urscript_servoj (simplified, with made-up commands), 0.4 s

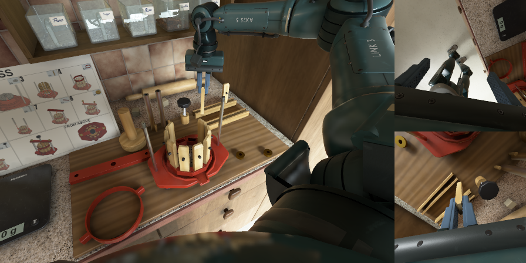R joints 115 58 -121 83 -76 82 62, 505 -394 1082, 2 1 -100, 66 75 2, 10. L joints 134 71 -94 127 -55 111 -78, 282 281 1244, 0 0 -100, 65 -76 0, 110. Torso joints 480. Base. Head -38 45. Camera 94 -50 1411, 56 -44 -70, -61 -79 0
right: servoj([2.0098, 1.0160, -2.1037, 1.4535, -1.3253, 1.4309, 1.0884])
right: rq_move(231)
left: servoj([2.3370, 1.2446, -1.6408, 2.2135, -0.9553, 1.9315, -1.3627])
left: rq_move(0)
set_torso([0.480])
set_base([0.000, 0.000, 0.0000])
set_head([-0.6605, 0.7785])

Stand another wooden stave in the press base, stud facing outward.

right: servoj([2.0332, 1.0602, -2.0453, 1.6456, -1.3560, 1.4727, 0.7097])
right: rq_move(255)
